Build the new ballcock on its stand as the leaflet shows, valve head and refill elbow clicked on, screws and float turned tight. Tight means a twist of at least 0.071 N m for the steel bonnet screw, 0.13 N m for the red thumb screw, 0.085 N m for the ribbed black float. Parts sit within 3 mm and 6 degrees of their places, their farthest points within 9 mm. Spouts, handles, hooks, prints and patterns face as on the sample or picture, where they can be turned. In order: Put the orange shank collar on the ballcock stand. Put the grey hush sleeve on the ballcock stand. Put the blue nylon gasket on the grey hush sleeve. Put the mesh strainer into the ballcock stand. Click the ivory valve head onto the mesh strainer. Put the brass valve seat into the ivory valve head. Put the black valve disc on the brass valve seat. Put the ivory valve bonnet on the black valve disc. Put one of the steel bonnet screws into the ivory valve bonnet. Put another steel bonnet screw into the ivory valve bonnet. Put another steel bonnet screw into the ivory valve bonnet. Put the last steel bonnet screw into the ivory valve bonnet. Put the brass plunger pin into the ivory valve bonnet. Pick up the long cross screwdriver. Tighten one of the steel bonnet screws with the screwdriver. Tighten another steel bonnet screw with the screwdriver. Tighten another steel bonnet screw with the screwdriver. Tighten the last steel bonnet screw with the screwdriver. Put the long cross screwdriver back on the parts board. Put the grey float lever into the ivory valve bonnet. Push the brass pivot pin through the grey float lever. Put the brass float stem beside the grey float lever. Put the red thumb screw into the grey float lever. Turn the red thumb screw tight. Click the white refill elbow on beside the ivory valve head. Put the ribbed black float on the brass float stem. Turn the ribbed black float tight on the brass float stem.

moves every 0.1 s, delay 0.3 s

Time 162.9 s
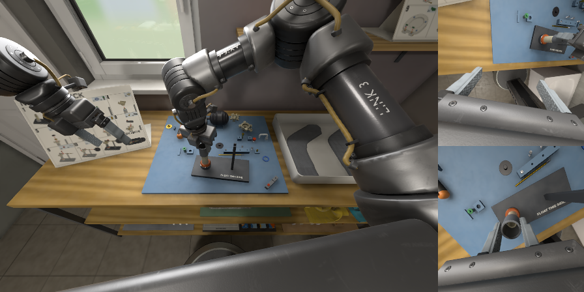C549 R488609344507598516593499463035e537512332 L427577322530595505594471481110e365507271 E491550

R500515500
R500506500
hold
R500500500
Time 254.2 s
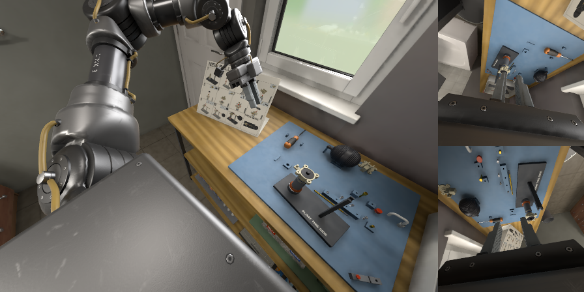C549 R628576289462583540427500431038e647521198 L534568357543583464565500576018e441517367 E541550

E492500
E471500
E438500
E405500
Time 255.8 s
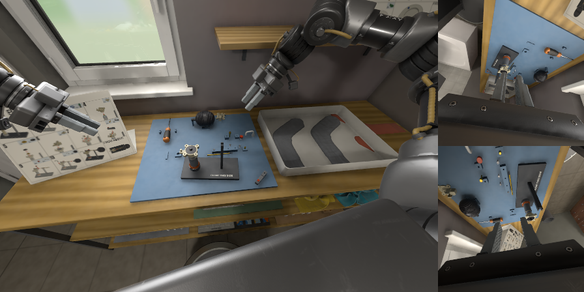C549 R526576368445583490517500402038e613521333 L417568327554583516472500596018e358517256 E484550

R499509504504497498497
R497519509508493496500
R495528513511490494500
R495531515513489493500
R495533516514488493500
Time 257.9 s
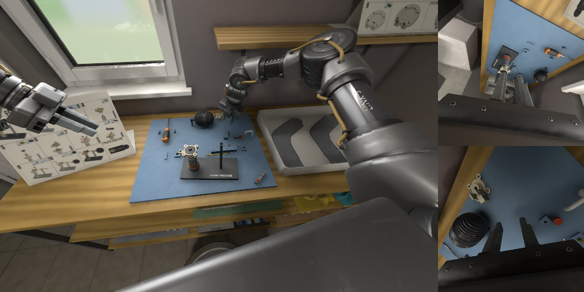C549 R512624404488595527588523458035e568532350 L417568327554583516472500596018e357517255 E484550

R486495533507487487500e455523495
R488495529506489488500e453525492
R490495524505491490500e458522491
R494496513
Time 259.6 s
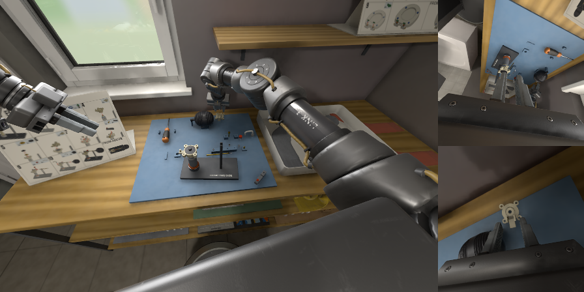C549 R503623427505591542599501488035e531547346 L417568327554583516472500596018e357517256 E484550

R500512501
R500510500
R500508500
R500504500
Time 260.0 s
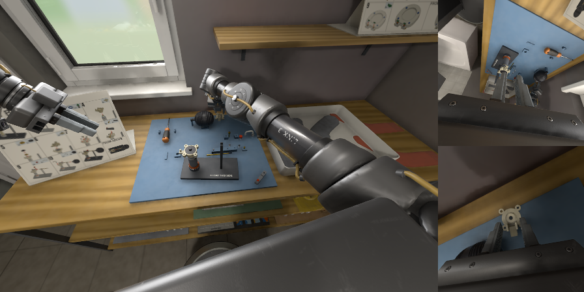C549 R503629430505591542599500489035e523558342 L417569327554583516472500596018e358517255 E484550

hold
hold
hold
R500500500500500500493
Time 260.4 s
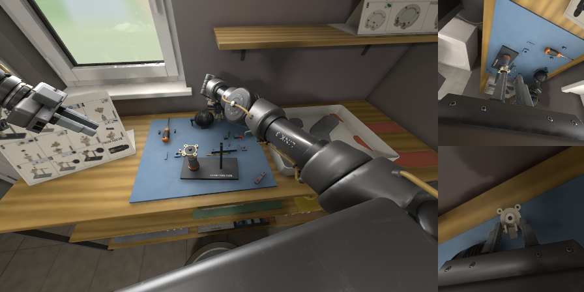C549 R503632430505591542599500489035e523561342 L417568327554583516472500596018e358517255 E484550

hold
R500500500
hold
R500499500500500501493
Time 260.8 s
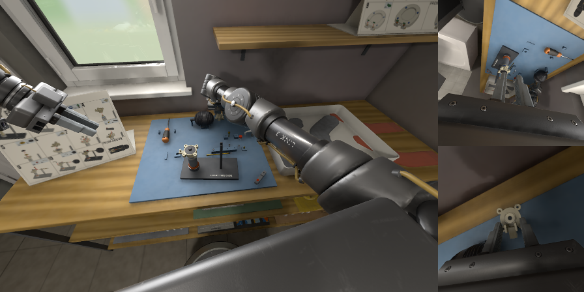C549 R503633430505590542599500489035e523561342 L417568327554583516472500596018e358517256 E484550

hold
R501500500500500500493
hold
R500500500
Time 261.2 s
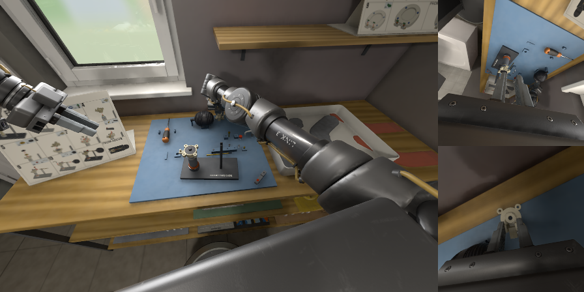C549 R503632430504591542599500489023e523561342 L417568327554583516472500596018e358517256 E484550

hold
hold
hold
R500489500
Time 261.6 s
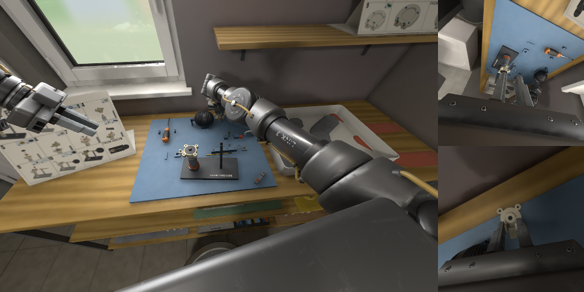C549 R503632430505591542599500489023e523561342 L417568327554583516472500596018e358517256 E484550

R501481499e506479506
R504481491498497499500e524463513
R505487482497492499500e543460519
R505489474496487499500
R507491466495484499500
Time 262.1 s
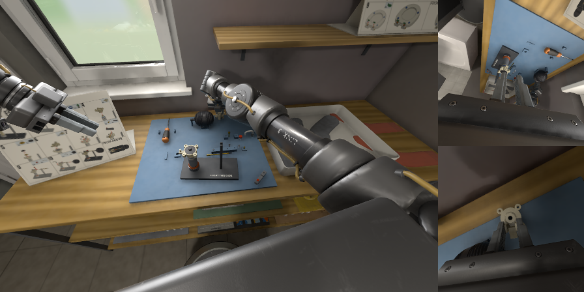C549 R503629430505590542599500489022e524557342 L417568327554583516472500596018e358517255 E484550

R508494460495481499500
R508493457495481499500
R507493457495481499500
R505492457495480499500
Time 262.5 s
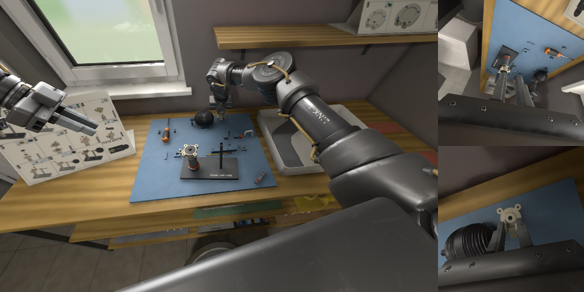C549 R505624420500592539600498505022e543541349 L417568327554583516472500596018e357517255 E484550

R504490458495480499500
R502488458495480499500
R500486459496480500500
R498484459497480501500
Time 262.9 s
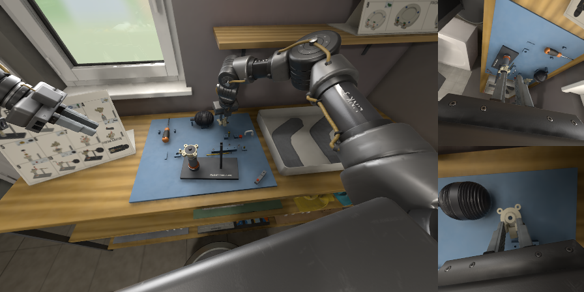C549 R508621403492594533595497532022e561532350 L417568327554583516472500596018e358517256 E484550

R495483460497480501500
R492481462497481501500e510482494
R489479464498480501500
R487478466498480501500
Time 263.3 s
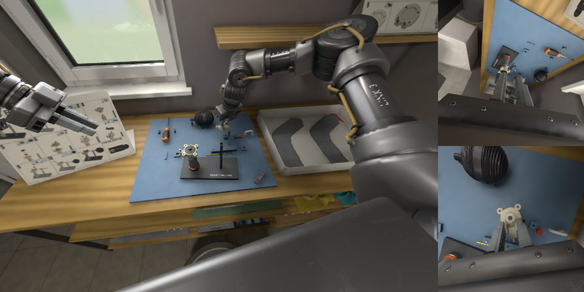C549 R508614387484595525582499558022e573525348 L417568327554583516472500596018e358517256 E484550

R484478466498480502500
R481478468499481503500
R479479469500481503500
R475479470501480504500
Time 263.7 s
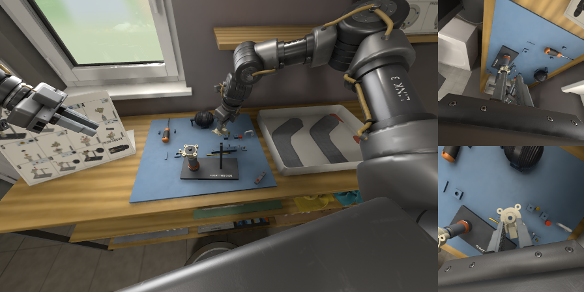C549 R503605370475595517559501580022e577517345 L417569327554583516472500596018e358517256 E484550

R473482470501480504500
R472485470501480504500e488490497
R472489470502481504500
R472494469502482505500
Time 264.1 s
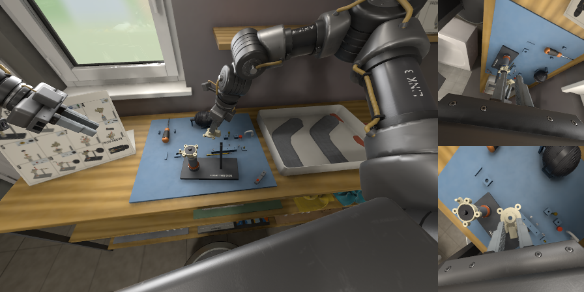C549 R495597359468594510538503592022e576513344 L417568327554583516472500596018e357517256 E484550

R476500473502485505500
R483506481501489503500
R491508490500494502500
R496505496500497501500
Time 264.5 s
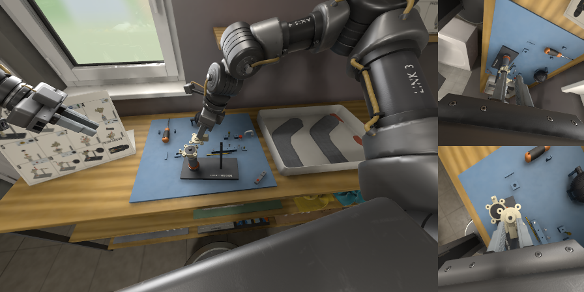C549 R482592345460592502509502600022e569511344 L417568327554583516472500596018e358517256 E484550

R499502498
hold
hold
hold
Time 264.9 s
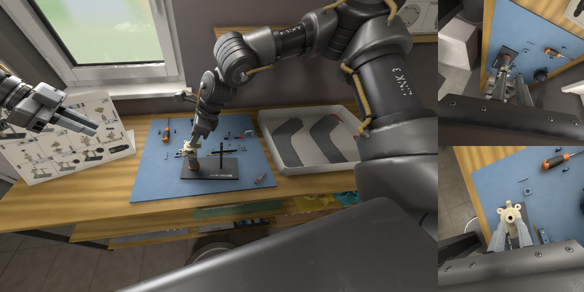C549 R479595341458591499501501600022e568513344 L417568327554583516472500596018e358517255 E484550

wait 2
R500501500
R500503500
R499505500501500501500
R499504500
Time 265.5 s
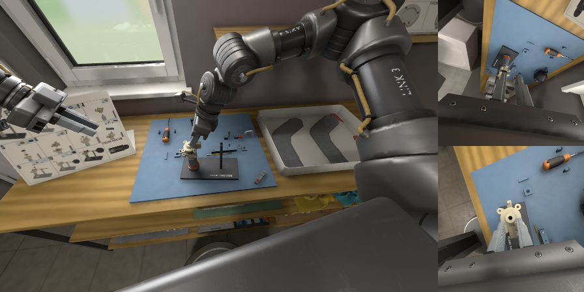C549 R479595340458591499500501600022e567513345 L417568327554583516472500596018e358517256 E484550

R500502500
R501503500
R500505500
R500506500
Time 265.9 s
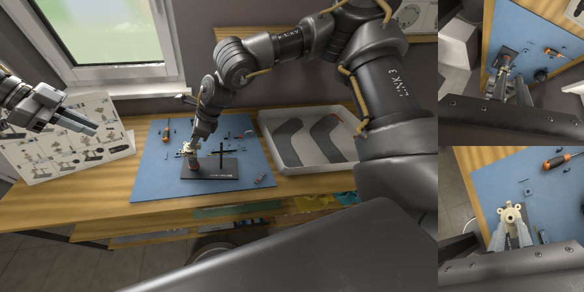C549 R478596340457590500500500600022e567514345 L417568327554583516472500596018e358517256 E484550

R500505500
hold
R500501499
R500500500
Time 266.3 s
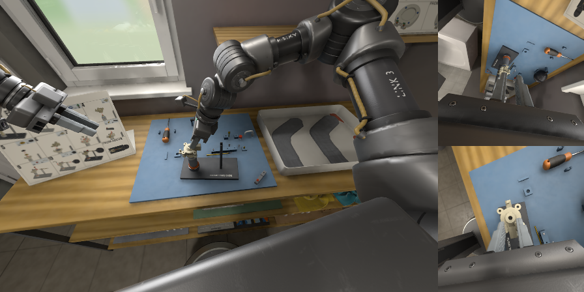C549 R478598341457590500500500600022e567516346 L417568327554583516472500596018e358517256 E484550

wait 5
R500500499500500500510
R500500499500500500507
hold
hold
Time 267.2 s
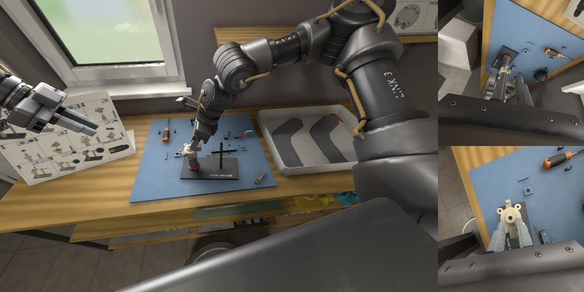C549 R478599341457590500500500600022e567516346 L417568327554583516472500596018e358517256 E484550

hold
hold
R500490500
R502481502500501499500
R510479514498504496500
